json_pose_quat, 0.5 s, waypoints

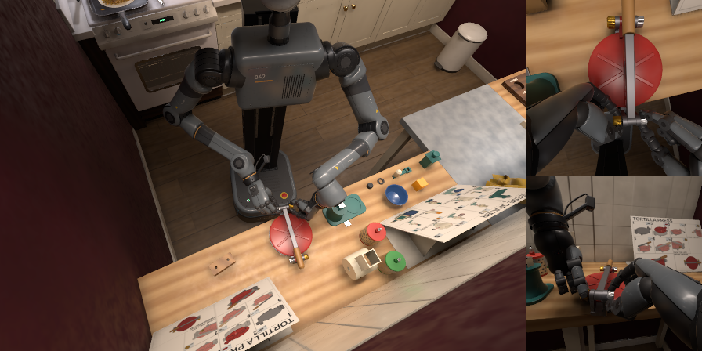R 455 -44 56, 35 59 -72, 93 -16 32, 3, tips 16 34 123, 25 63 125, 6 44 72, -13 40 64. L 454 18 58, -57 -60 -56, -50 -29 82, 4, tips 16 -32 123, 25 -61 125, 6 -43 72, -13 -40 64. Base. Camera 805 -192 1070, -44 11 -89, 16 99 4
{"right": {"position": [0.455, -0.044, 0.056], "rotation": [0.099, -0.673, -0.640, -0.358], "gripper": 0.003, "thumb": [0.016, 0.034, 0.123], "index": [0.025, 0.063, 0.125], "middle": [0.006, 0.044, 0.072], "ring": [-0.013, 0.040, 0.064]}, "left": {"position": [0.454, 0.018, 0.058], "rotation": [0.447, 0.792, -0.392, -0.137], "gripper": 0.004, "thumb": [0.016, -0.032, 0.123], "index": [0.025, -0.061, 0.125], "middle": [0.006, -0.043, 0.072], "ring": [-0.013, -0.040, 0.064]}, "base": [0.000, 0.000, 0.000]}

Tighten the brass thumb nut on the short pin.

{"right": {"position": [0.457, -0.044, 0.058], "rotation": [0.275, -0.754, -0.587, -0.107], "gripper": 0.000, "thumb": [0.019, 0.048, 0.118], "index": [0.024, 0.046, 0.118], "middle": [0.006, 0.044, 0.067], "ring": [-0.013, 0.041, 0.058]}, "left": {"position": [0.453, 0.019, 0.058], "rotation": [0.278, 0.806, -0.511, 0.109], "gripper": 0.000, "thumb": [0.018, -0.045, 0.119], "index": [0.023, -0.045, 0.120], "middle": [0.006, -0.044, 0.066], "ring": [-0.013, -0.040, 0.059]}, "base": [0.000, 0.000, 0.001]}
